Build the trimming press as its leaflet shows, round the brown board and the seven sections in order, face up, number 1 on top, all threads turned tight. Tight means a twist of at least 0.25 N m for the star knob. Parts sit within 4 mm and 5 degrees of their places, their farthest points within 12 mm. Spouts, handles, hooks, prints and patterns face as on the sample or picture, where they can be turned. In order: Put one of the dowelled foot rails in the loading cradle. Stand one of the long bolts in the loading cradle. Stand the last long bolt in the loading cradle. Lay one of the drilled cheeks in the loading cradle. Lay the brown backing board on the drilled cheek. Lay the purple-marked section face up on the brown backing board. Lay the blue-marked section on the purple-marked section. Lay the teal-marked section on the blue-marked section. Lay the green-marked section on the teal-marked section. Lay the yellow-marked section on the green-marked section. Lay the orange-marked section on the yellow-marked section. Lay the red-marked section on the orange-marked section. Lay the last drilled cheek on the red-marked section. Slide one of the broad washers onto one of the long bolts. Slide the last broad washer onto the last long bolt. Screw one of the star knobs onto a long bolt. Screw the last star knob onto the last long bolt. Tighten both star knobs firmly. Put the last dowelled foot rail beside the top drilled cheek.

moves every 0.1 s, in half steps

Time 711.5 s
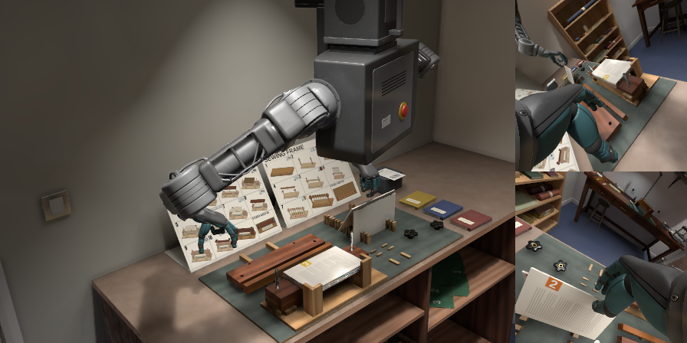C523 R587716700492599513553515417019t515530624i524564625m506564625r490540566e637609737 L456716617501600500405501470086t515504624i524403625m506403625r490460566e452631536

R553524516508474503500
R523516507504484500500
R510508503502494500500
hold
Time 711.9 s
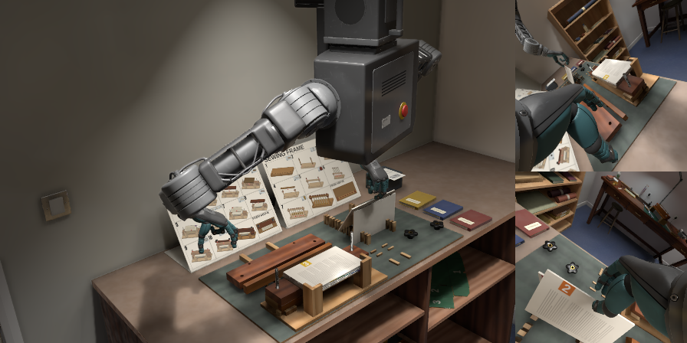C523 R591718701490598514561518423019t515530624i524564625m506564625r490540566e638606737 L456716617501600500405501470086t515504624i524403625m506403625r490460566e452631536

hold
hold
R498516504502500500500
R497530506
R497536506
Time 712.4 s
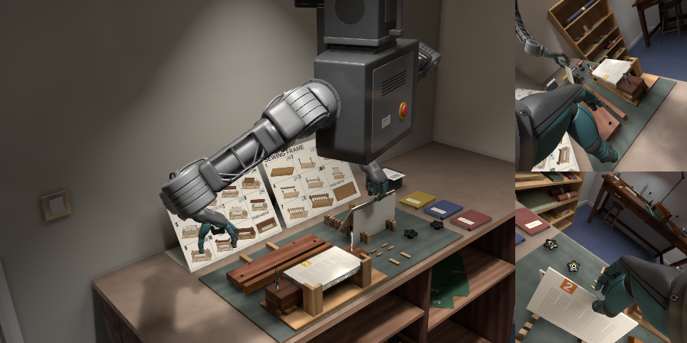C523 R591721702490598515561519423019t515530624i524564625m506564625r490540566e637609737 L456716617501600500405501470086t515504624i524403625m506403625r490460566e452631536

R498528504
R498518504
hold
hold
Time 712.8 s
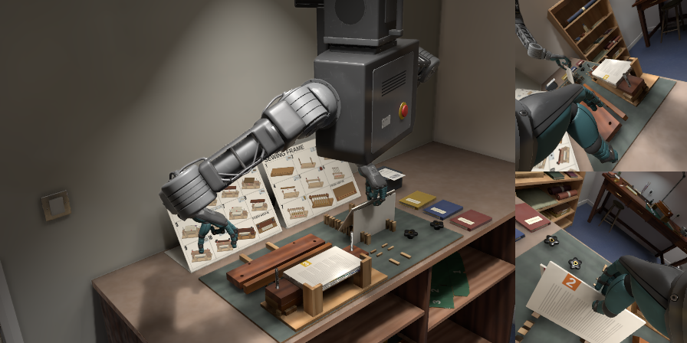C523 R591726702490598515561518423019t515530624i524564625m506564625r490540566e637612737 L456716617501600500405501470086t515504624i524403625m506403625r490460566e452631536

hold
Rt500505500i500496500m500495500
hold
Ri500496500m500495500
Rt500504500i500495500m500495500
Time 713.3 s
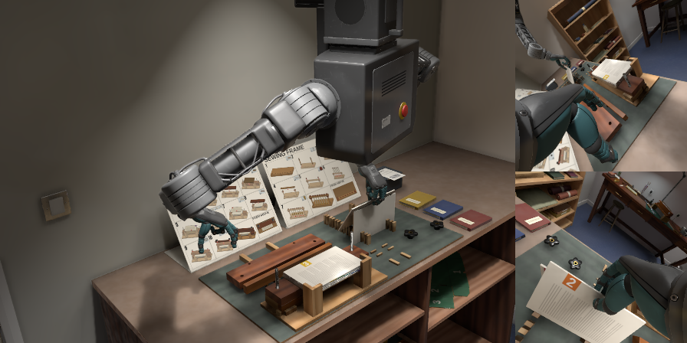C523 R591725703490598515561518423011t515534624i524560625m506559625r490540566e637612736 L456716617501600500405501470086t515504624i524403625m506403625r490460566e452631536

Rm500495500
Rt500504500i500495500m500495500
Rt500504500i500495500m500495500
Rt499500500i500495500m500499500
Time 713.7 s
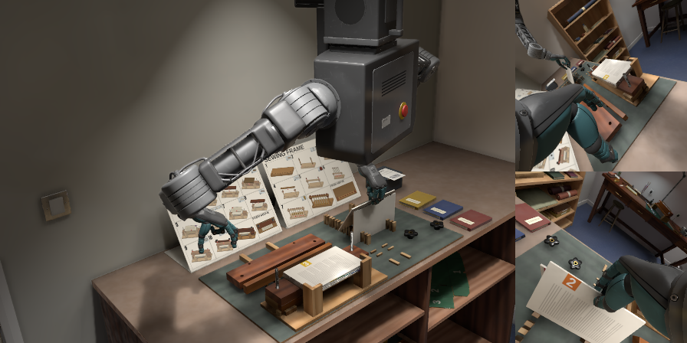C523 R591725703490598515561518423003t515537624i524555625m506555626r490540566e637612736 L456716617501600500405501470086t515504624i524403625m506403625r490460566e452631536

Rt500503499i499499499m500498498
R500500500t501510497i498497498m500495497r500500498
Rt502516494i498495497m499492496r500500497
Rt502517493i499493497
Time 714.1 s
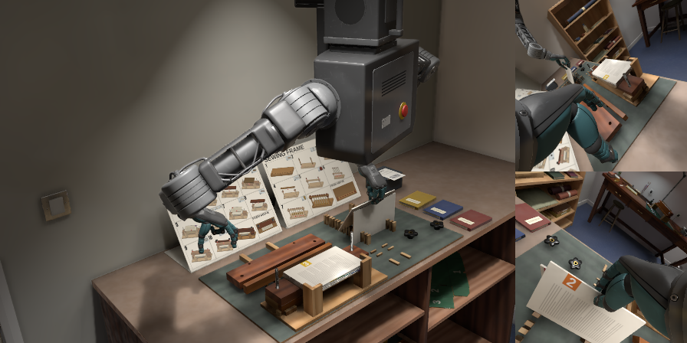C523 R591725703490598515561519423000t515539624i523554625m506554625r490540564e637612736 L456716617501600500405501470086t515504624i524403625m506403625r490460566e452631536

R495494507498500500500t502516494i499492497m499491496r500500497
R486484520494500497500r500500497
R474472533491500493500
R467462541487500490500r500501497
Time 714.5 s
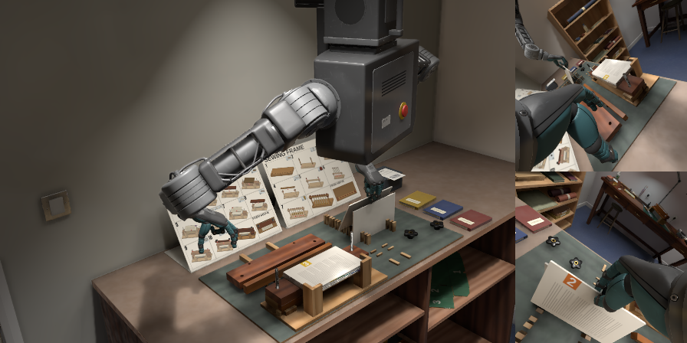C523 R589723705491599513561516422000t515539624i524553625m506553625r490540561e636611737 L456716617501600500405501470086t515504624i524403625m506403625r490460566e452631536

R463458540485500488500
R462456536485500488500
R452462515487500490500t501517494i498494498m500494497r500501498
R439472485
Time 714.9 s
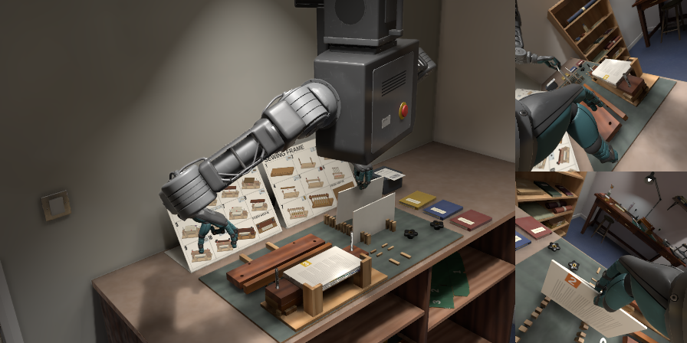C523 R580714712499600502562502421000t516538624i524553625m506552625r490541558e633614738 L456716617501600500405501470086t515504624i524403625m506403625r490460566e452631536

R421484455496500498500
R403494433r500501499e437582505
R392498419
R387500415
